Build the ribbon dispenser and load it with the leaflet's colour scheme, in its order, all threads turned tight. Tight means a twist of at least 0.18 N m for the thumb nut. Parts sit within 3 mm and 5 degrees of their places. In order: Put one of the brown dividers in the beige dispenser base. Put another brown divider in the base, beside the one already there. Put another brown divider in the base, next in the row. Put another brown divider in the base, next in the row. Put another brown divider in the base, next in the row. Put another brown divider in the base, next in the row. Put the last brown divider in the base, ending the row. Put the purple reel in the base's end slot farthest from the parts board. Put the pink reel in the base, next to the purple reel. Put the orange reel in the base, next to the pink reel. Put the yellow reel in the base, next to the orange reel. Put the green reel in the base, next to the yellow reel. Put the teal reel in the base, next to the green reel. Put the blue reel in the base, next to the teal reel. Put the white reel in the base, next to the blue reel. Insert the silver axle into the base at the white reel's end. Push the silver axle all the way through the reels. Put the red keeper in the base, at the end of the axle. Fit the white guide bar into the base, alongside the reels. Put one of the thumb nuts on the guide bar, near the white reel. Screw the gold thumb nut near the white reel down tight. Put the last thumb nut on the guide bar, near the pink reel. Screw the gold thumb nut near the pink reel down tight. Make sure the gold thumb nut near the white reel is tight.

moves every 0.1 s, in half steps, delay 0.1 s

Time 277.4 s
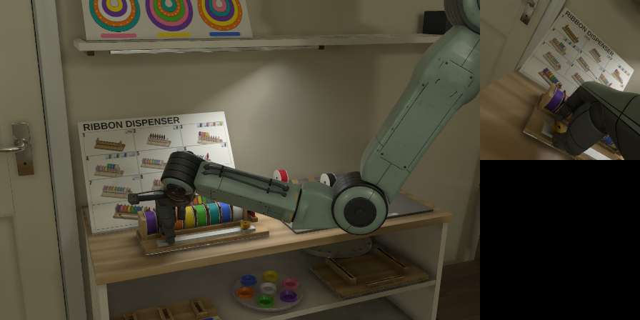C517 R457628520495598520476480595009t516536649i522575651m508553584r487550576e556588468

Rt503497500i499504500
Rt501496499i499505499
Rt496497499i503503499
Rt490501500i510500500
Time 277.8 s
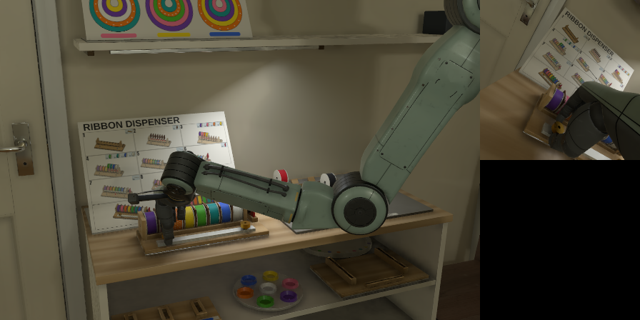C517 R457627520495598520476480595015t519533648i521579650m508553584r487550576e556588468

Rt485506500i515495500
Rt486509500i514492500
Rt493509500i506491500
Rt502509500i499491499
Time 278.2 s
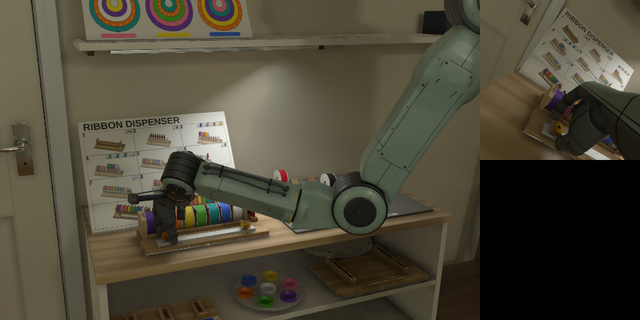C517 R457628520495598520476480595008t504537648i537575650m508553584r487550576e556588468

Rt508511499i494489497
Rt510511499i494490497
Rt510506499i495494498
Rt510506499
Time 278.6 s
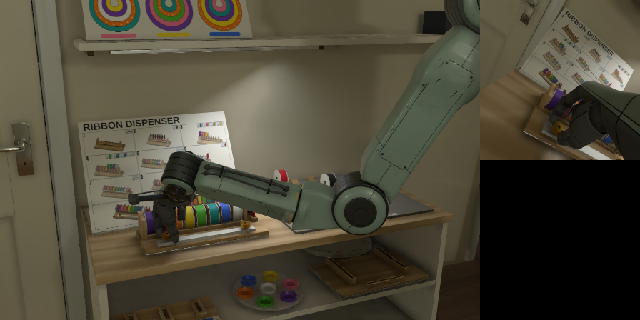C517 R457628520495598520476480595000t504543648i535568650m508553584r487550576e556588468

Rt512506499i495495498
Rt512507498i494495497
Rt513507498i494494497
Rt513508497i494493496
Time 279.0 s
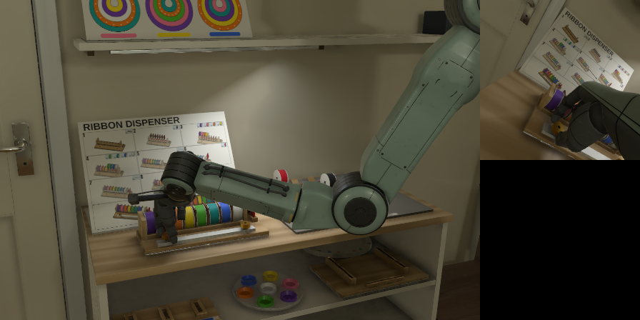C517 R457628520495598520476480595004t509539648i530572650m508553584r487550576e556588468

Rt512509497i494491497
Rt511510497i495491497
hold
Rt503498500i498503500
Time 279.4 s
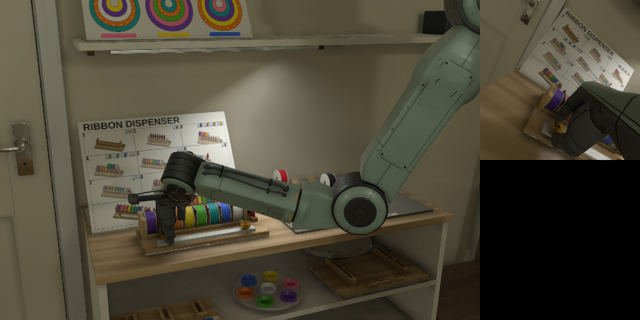C517 R457628520495598520476480595009t517536648i522575650m508553584r487550576e556588468

Rt501495500i499505500
Rt499496500i501504500
Rt493499500i507501500
Rt487504500i513497500
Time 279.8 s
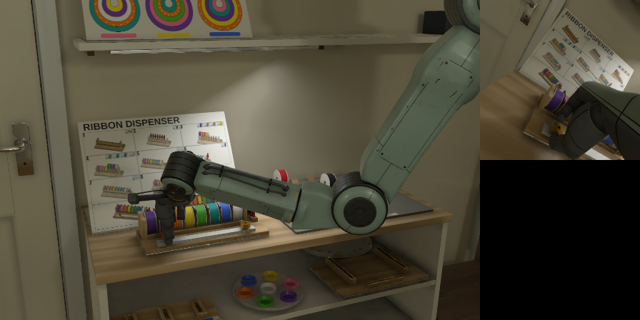C517 R456627520495598520476480595015t518532648i522580650m508553584r487550576e556588468

Rt485508500i515493500
Rt490509500i510492500
Rt498509500i502491499
Rt506511499i495489497
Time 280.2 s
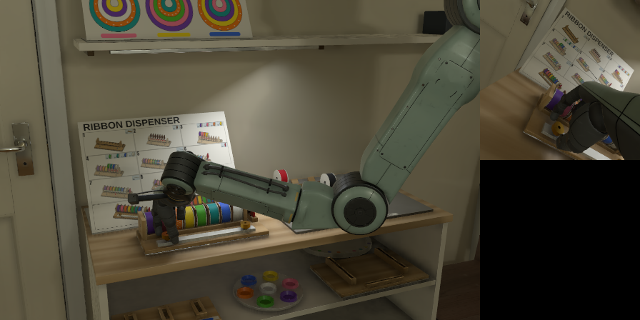C517 R457628520495598520476480595004t502540649i538572651m508553584r487550576e556588468

Rt509511499i493489497
Rt510507499i495494498
Rt510506499
Rt511506499i496494497
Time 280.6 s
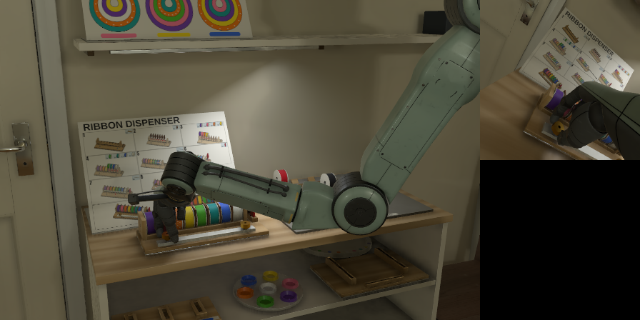C517 R457628520495598520476480595000t504542649i534568650m508553584r487550576e556588468

Rt512507498i495494497
Rt513507498i494494497
Rt513508498i493493497
Rt513509497i494492497
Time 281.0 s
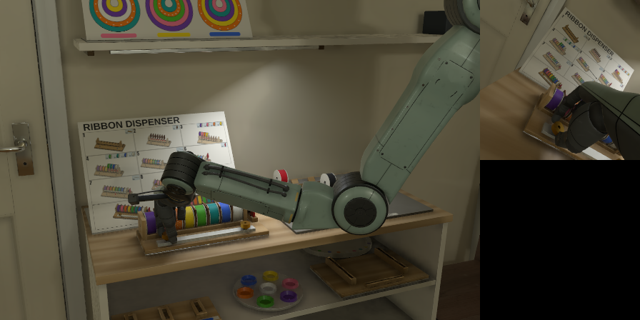C517 R457628520495598520476480595004t509539648i530572650m508553584r487550576e556588468

Ri495491497
R500500500t510511497i497490497
Rt504499500i497502500
Rt502496500i499505500
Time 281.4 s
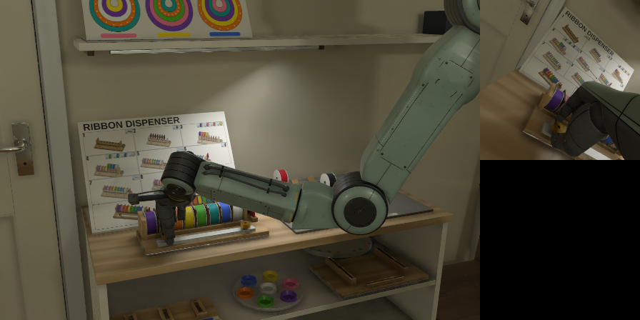C517 R457628520495598520476480595009t517536649i522575651m508553584r487550576e556588468

Rt501496500
Rt496498500i505502500
Rt489502500i511498500
Rt484506500i515494500
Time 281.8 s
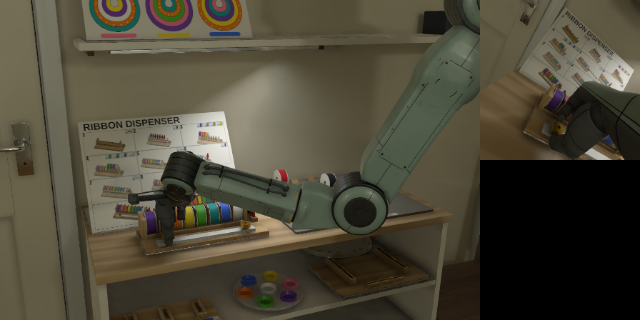C517 R457628520495598520476480595015t518532649i522580651m508553584r487550576e556588468

Rt486508499i512492499
Rt495509499i505492499
Rt504510499i498491498
Rt509511499i494489497
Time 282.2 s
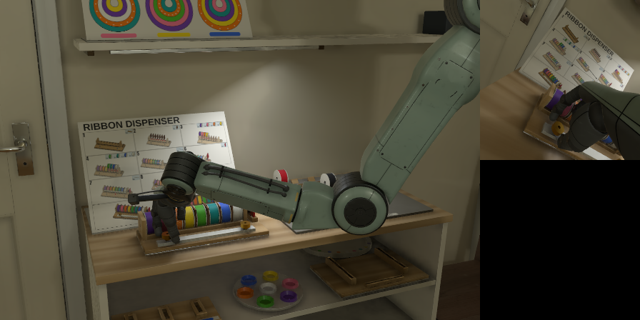C517 R457628520495598520476480595003t501540648i538571650m508553584r487550576e556588468

Rt510507500
Rt510506500i496494498
Rt510506500i495494498
Rt511506499i494495498
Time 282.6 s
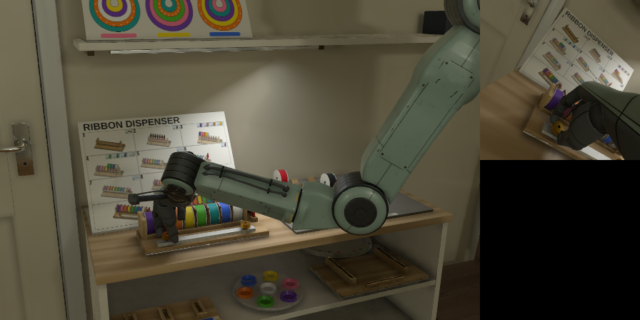C517 R457628520495598520476480595000t505542648i535568650m508553584r487550576e556588468

Rt512506498i494494497
Rt513507498i494494497
Rt513508497i494493496
Rt512509497i494491497
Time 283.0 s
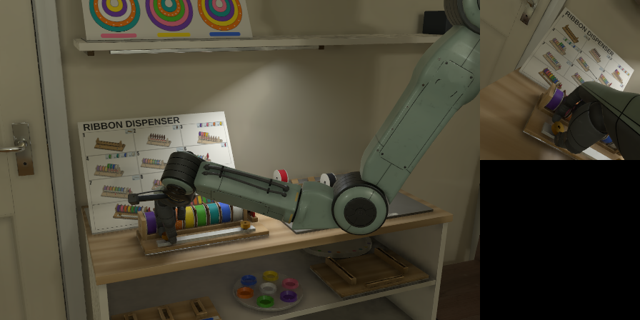C517 R457628520495598520476480595006t511538649i528573650m508553584r487550576e556588468

Rt511510497i496490497
Rt505499500i496501500
Rt503497500i498503500
Rt501495500i499505500
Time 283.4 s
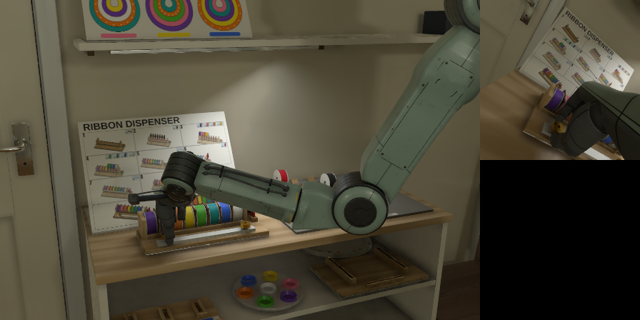C517 R457628520495598520476480595011t518535648i521577651m508553584r487550576e556588468

Rt498497500i503503500
Rt491500500i509500500
Rt486505500i514495500
Rt485509500i514492500
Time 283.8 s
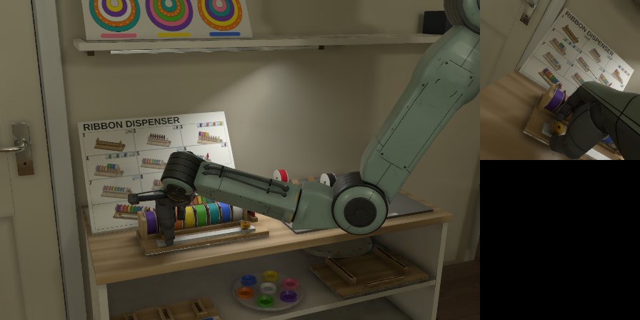C517 R457628520495598520476480595016t515532649i525580651m508553584r487550576e556588468

Rt492509499i508492499
Rt500510499i500491498
Rt507511499i494490497
Rt509511499i493489497
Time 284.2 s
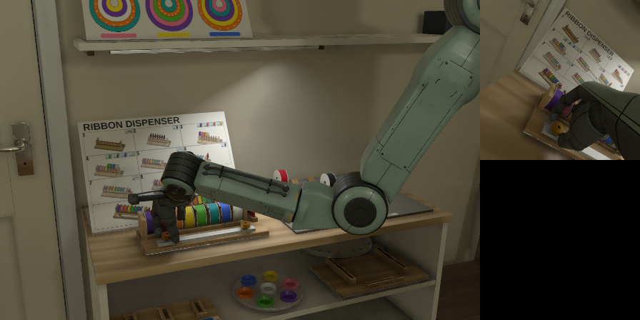C517 R457628520495598520476480595000t503543648i537568649m508553584r487550576e556588468

Rt510506500i496494499
Rt511506500i496494498
Rt511506499i495494497
Rt512506498i494494497
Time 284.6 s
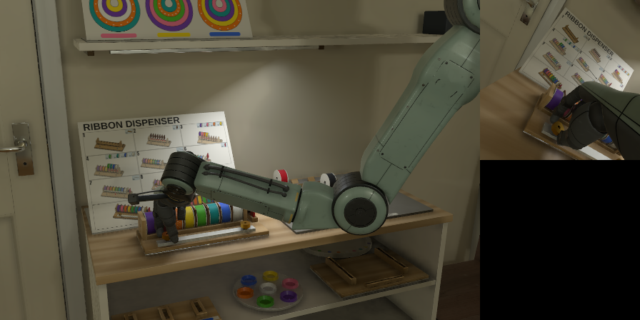C517 R457628520495598520476480595000t505542649i534569650m508553584r487550576e556588468

Rt513507498i494494497
Rt513508498i494493497
Rt512509497i494492497
Rt511510497i495490497
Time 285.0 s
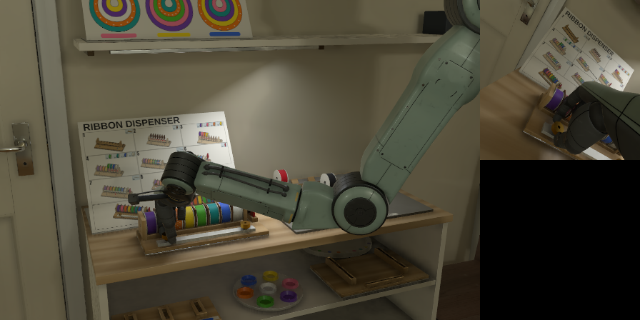C517 R457628520495598520476480595006t511538649i527574650m508553584r487550576e556588468

Rt509511497
R498500501t503498500i498502500
Rt502495500i500505500
Rt500496500
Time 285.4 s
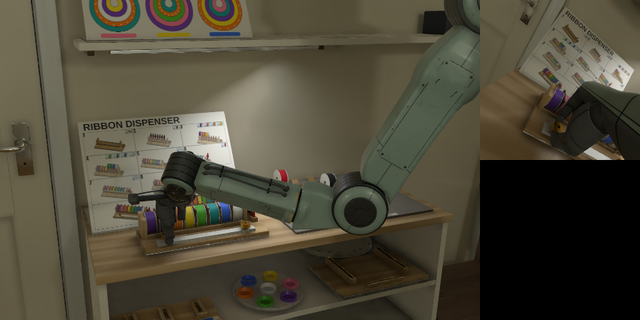C517 R457628520495598520476480595010t518536649i521576651m508553584r487550576e556588468

Rt495498500i506502500
Rt488503500i512497500
Rt485507500i515493500
Rt488509499i511492499
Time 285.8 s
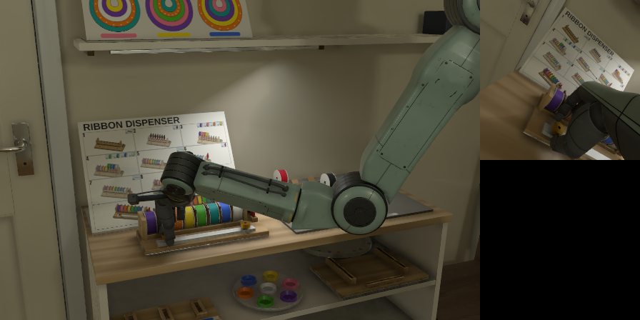C517 R456628520495598520476480595013t510533649i531578651m508553584r487550576e556588468

Rt496509500i503492499
Rt505510499i497490498
Rt509511499i493489497
Rt511507499i495493498
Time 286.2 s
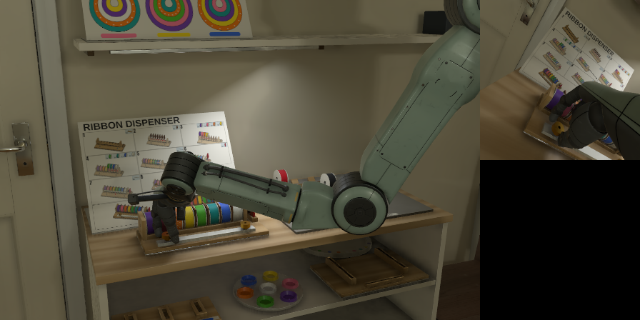C517 R457628520495598520476480595000t503542649i536568650m508553584r487550576e556588468

hold
Rt511506499i496494498
Rt511507498i495495497
Rt512507498i494495497
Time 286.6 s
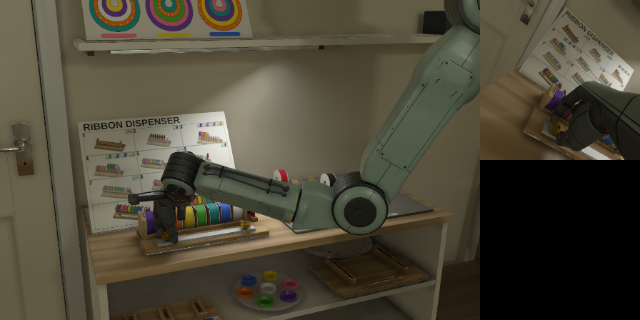C517 R457628520495598520476480595002t506540648i533569650m508553584r487550576e556588468

Rt513508498i494494497
Rt513509498i494493497
Rt512510497i494492497
Rt511511497
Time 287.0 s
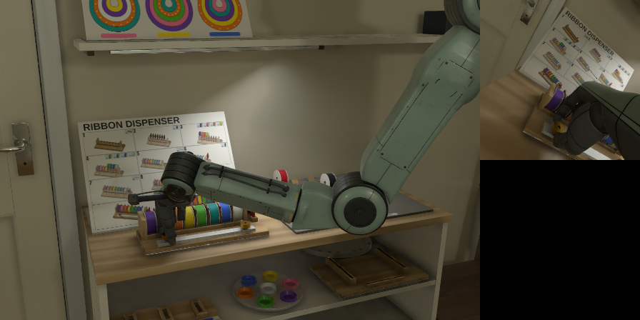C517 R457628520495598520476480595007t512537649i526574650m508553584r487550576e556588468

Rt505499500i497501500
Rt503497500i499504500
Rt501496500i499505500
Rt497498500i504503500
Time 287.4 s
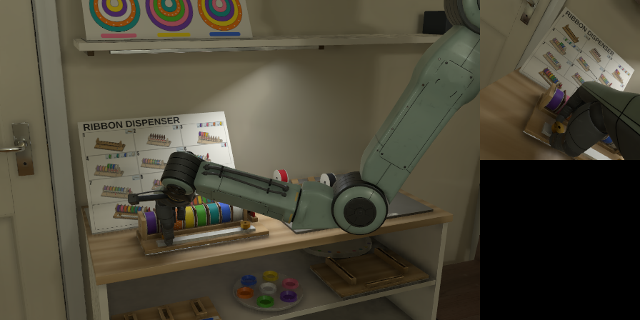C517 R457628520495598520476480595012t519534649i521577650m508553584r487550576e556588468

Rt490501500i510500500
Rt485506500i514495500
Rt486509500i513492500
Rt493509499i507492499
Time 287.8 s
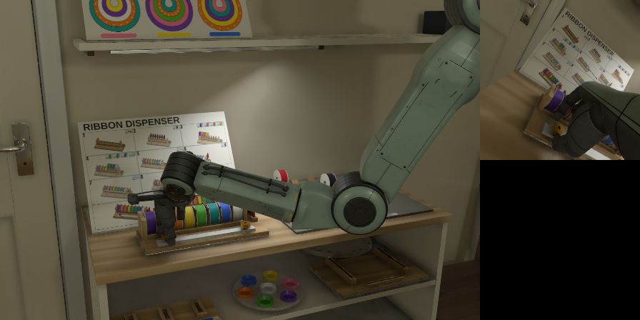C517 R456628520495598520476480595011t506535649i534577650m508553584r487550576e556588468

Rt502510499i499491498
Rt508511499i494489498
Rt510511499i494489498
Rt510507499i496494498
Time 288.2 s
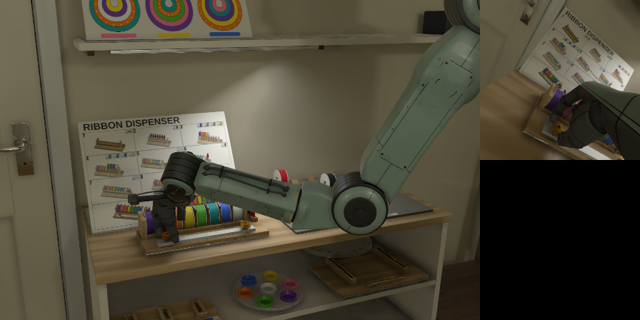C517 R457628520495598520476480595000t503543648i536568649m508553584r487550576e556588468

Rt511506499i496495497
Rt512506499i495495497
Rt512507498i494495497
Rt513507498i494494497
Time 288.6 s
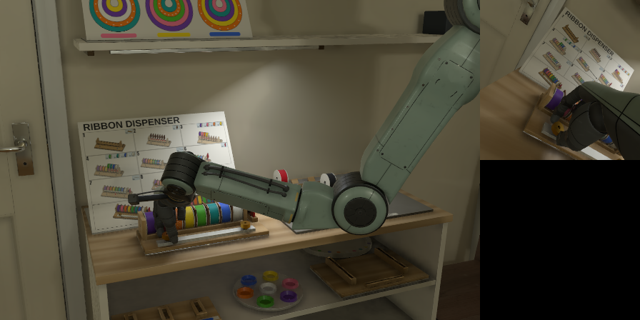C517 R457628520495598520476480595002t507540649i532570650m508553584r487550576e556588468

Rt513508497i493493497
Rt513509497i494492497
Ri495491497
Rt509512497
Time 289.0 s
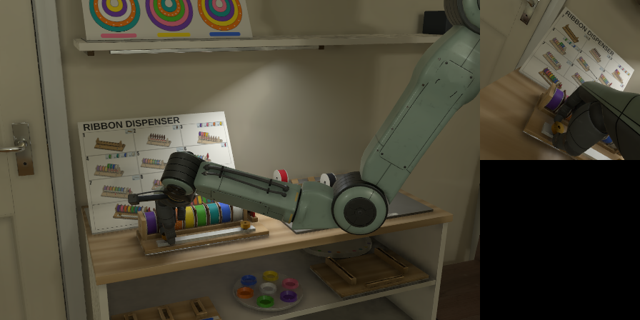C517 R457628520495598520476480595008t514536648i524574650m508553584r487550576e556588468

Rt503498500i498503500
Rt502496500i500506500
Rt500496500i502505500
Rt493499500i507502500
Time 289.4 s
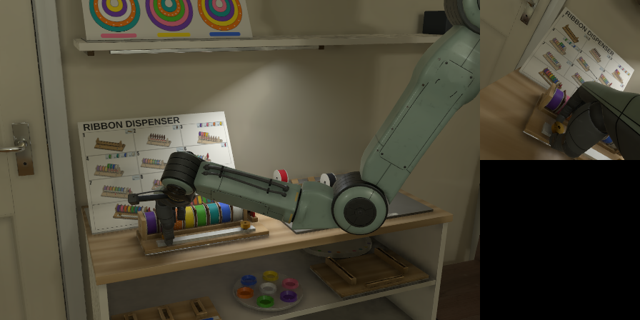C517 R457628520495598520476480595013t519534648i521578650m508553584r487550576e556588468

Rt486504500i513496500
Rt484508500i514492500
Rt490509500i510491500
Rt499509499i502491499
